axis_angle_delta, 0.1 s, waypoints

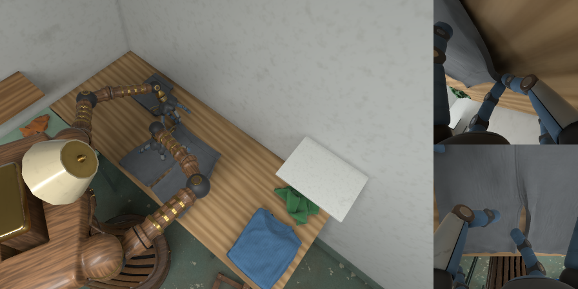R 473 312 937, 6 3 -100, -35 -93 -5, 33, tips 0 -26 179, 146 0 158, 0 26 178, -146 0 157. L 641 549 834, 26 -56 -79, -33 72 -61, 0, tips 0 3 178, 116 0 177, -1 -15 176, -116 0 177. Base. Camera 321 -536 2520, 25 42 -87, 90 -42 6

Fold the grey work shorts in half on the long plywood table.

right position: -5.9 3.2 -0.4; rotation: -0.08 0.09 0.99 10.9; gripper: 3.3; thumb: 0.0 -0.1 0.0; index: 0.1 0.0 0.0; middle: 0.0 0.0 0.0; ring: 0.0 0.0 0.0
left position: 0.0 0.0 0.0; thumb: 0.0 -2.9 -2.3; index: 0.0 0.0 0.0; middle: 0.1 3.9 -3.0; ring: 0.0 0.0 0.0
base: 0.0 0.0 0.0
